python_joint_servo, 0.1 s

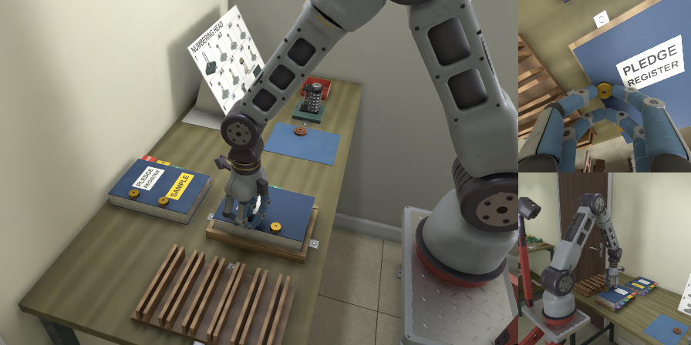R joints -3 29 121 3 33 115, 709 31 80, -6 3 -100, -43 -90 0, 18, tips 18 -17 147, 18 17 147, -18 5 142, -18 -6 142. Torso joints 447. Base. Camera 548 630 747, 18 -74 -65, -96 -27 5
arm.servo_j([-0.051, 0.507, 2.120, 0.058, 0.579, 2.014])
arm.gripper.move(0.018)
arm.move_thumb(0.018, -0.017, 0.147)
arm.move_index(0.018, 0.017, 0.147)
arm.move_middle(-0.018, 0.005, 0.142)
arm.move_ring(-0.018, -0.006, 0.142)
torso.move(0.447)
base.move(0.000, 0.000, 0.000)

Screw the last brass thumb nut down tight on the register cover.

arm.servo_j([-0.050, 0.507, 2.119, 0.056, 0.580, 2.000])
arm.gripper.move(0.004)
arm.move_thumb(0.019, 0.000, 0.140)
arm.move_index(0.018, -0.007, 0.136)
arm.move_middle(-0.018, -0.008, 0.136)
arm.move_ring(-0.018, 0.006, 0.136)
